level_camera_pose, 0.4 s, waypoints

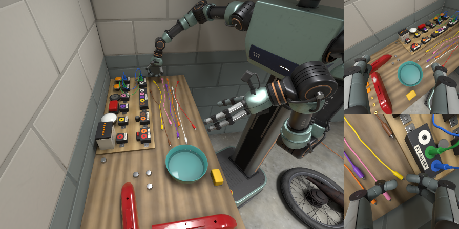R -119 654 1130, -21 97 -13, -94 -16 31, 16, tips 0 -17 129, 12 16 130, -12 16 130. L 142 345 388, -76 61 22, 42 22 88, 126, tips 0 75 145, 12 -74 147, -12 -74 147. Base. Camera 710, 2 67 74, 100 -2 0
R470663532479597487406484531016t500500500i500500500m500500500 L536586347424561522542522588126t500500500i500500500m500500500 B500500500

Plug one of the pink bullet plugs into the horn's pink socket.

R487665542513599504401513490016t500499500 B500499500
